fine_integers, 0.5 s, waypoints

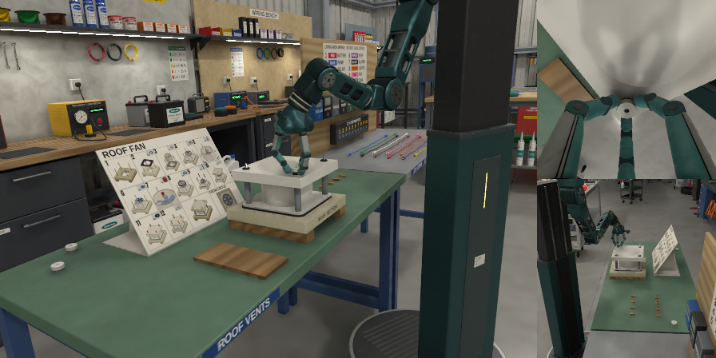R 30 482 990, 0 0 -100, -53 -85 0, 27, tips 0 -21 153, 19 11 153, -20 11 153. Base. Camera -839 1012 1233, 86 -44 -26, -47 -88 -6
3028,48242,98963,30158,-8658,-37,2707,0,-2127,15267,1860,1074,15301,-1971,1138,15302,0,0,0

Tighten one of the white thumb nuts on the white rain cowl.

2939,48376,98897,21582,-22703,-70,792,0,178,13924,-1065,-598,13158,1067,-699,13169,2,0,3
